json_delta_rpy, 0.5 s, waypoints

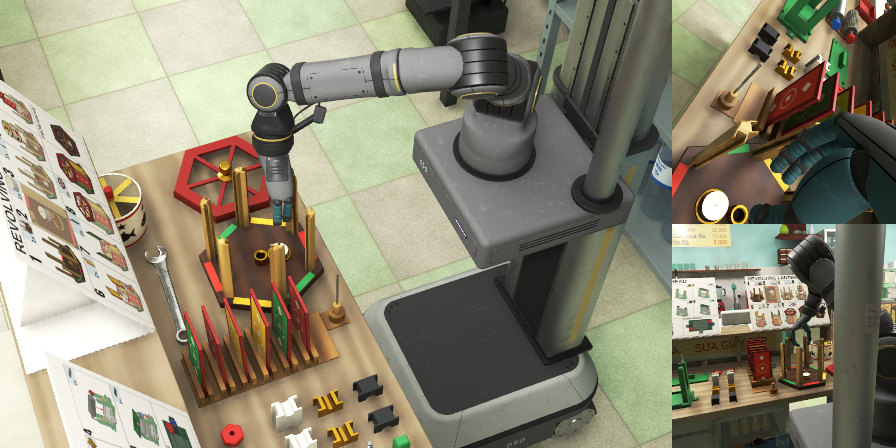R 480 37 170, -4 -22 -97, 29 93 -22, 29, tips 13 19 105, 18 60 106, 3 61 106. Base. Camera 826 1087 1507, -24 -57 -78, -93 37 1

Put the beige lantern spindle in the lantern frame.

{"arm": {"position": {"x": -17.6, "y": 50.5, "z": 28.7}, "rotation": {"roll": -2.8, "pitch": -6.1, "yaw": -23.3}, "thumb": {"thumb_x": 0.1, "thumb_y": -0.3, "thumb_z": 0.1}, "index": {"index_x": -0.1, "index_y": -0.2, "index_z": 0.3}, "middle": {"middle_x": 0.0, "middle_y": -0.1, "middle_z": 0.0}}, "base": {"forward": 0.2, "left": 0.2, "turn_left": 0.0}}
